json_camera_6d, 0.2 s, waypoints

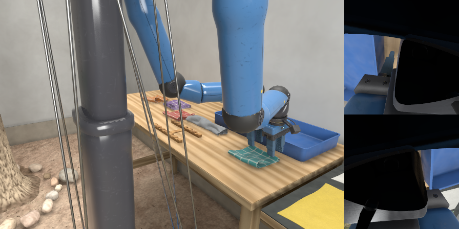R 396 138 967, 13 90 41, 85 -31 42, 38. L 347 109 1052, 15 91 39, -85 31 -42, 38. Base. Camera 478, 1 -95 -32
{"right": {"position": [0.396, 0.138, 0.967], "rotation": [-0.510, -0.295, 0.808, 0.850, -0.315, 0.422], "gripper": 0.038}, "left": {"position": [0.347, 0.109, 1.052], "rotation": [0.501, 0.269, -0.823, -0.853, 0.315, -0.416], "gripper": 0.038}, "base": [0.000, 0.000, 0.000]}

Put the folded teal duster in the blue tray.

{"right": {"position": [0.396, 0.125, 0.963], "rotation": [-0.509, -0.294, 0.809, 0.851, -0.314, 0.422], "gripper": 0.038}, "left": {"position": [0.347, 0.096, 1.047], "rotation": [0.501, 0.269, -0.823, -0.853, 0.314, -0.417], "gripper": 0.038}, "base": [0.000, 0.000, 0.000]}
